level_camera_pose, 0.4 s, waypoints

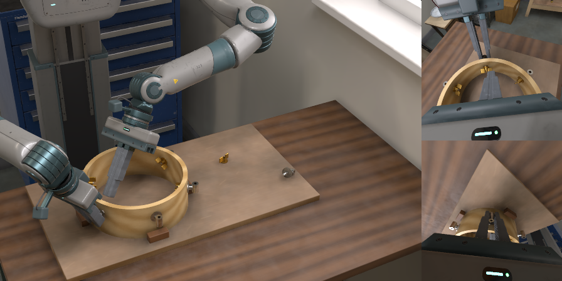R -257 1073 1207, 25 90 37, -83 0 55, 15. L -229 1054 1280, -34 78 -53, -83 1 55, 0. Camera 1152, 0 58 82, 100 -1 0
R436768552525590537417500555015 L443763570466578447417501555000

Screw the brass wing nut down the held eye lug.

R436768552525589537416500555000 L441764568466578447417501555000
